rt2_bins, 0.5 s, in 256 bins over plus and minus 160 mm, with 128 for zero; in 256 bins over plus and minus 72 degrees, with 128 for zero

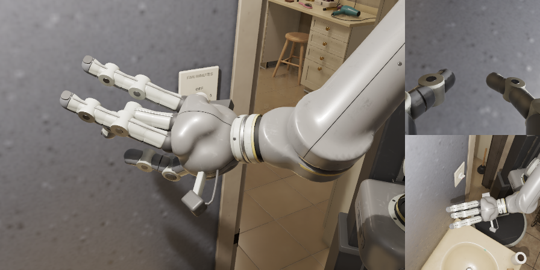R 228 -489 1258, -13 -95 -30, 39 -33 86, 38, tips 0 -34 176, 30 121 160, 0 27 178, -30 121 160. Camera 686 -266 1560, -85 -20 -49, -26 96 5

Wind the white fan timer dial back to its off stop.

0 73 175 123 105 85 81 187 128 128 128 128 129 128 128 128 128 128 129 128
